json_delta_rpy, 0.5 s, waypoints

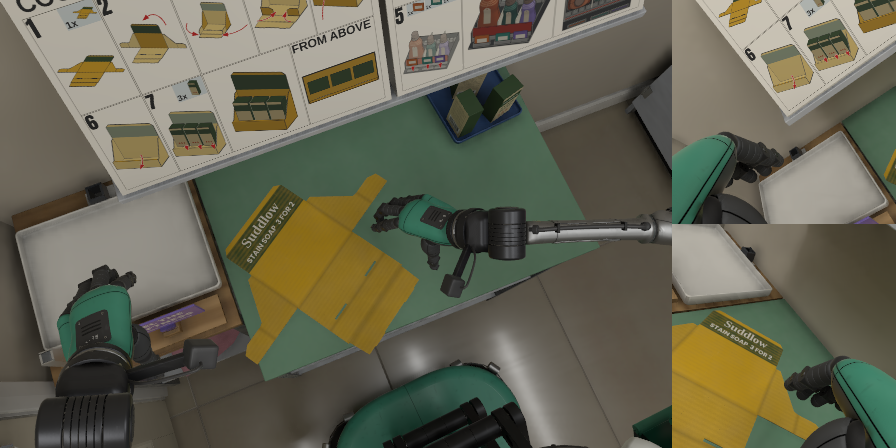R 479 -32 183, -5 15 -99, 87 49 3, 96, tips 15 -12 123, 21 106 124, 4 106 125, -13 107 122, -28 104 102. L 482 353 443, 0 0 -100, -100 0 0, 96, tips 15 12 123, 21 -106 124, 4 -106 125, -13 -107 122, -28 -104 102. Base. Camera 327 168 1134, 24 -11 -97, -42 -91 0

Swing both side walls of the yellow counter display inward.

{"right": {"position": {"x": -16.2, "y": -6.1, "z": -11.7}, "rotation": {"roll": -0.8, "pitch": 6.5, "yaw": -3.1}, "thumb": {"thumb_x": -0.1, "thumb_y": 0.1, "thumb_z": 0.0}, "index": {"index_x": 0.0, "index_y": -0.1, "index_z": 0.0}, "middle": {"middle_x": 0.0, "middle_y": -0.1, "middle_z": 0.0}, "ring": {"ring_x": 0.0, "ring_y": -0.1, "ring_z": 0.0}, "little": {"little_x": 0.0, "little_y": -0.1, "little_z": 0.1}}, "left": {"position": {"x": -0.2, "y": -0.1, "z": 0.2}}}
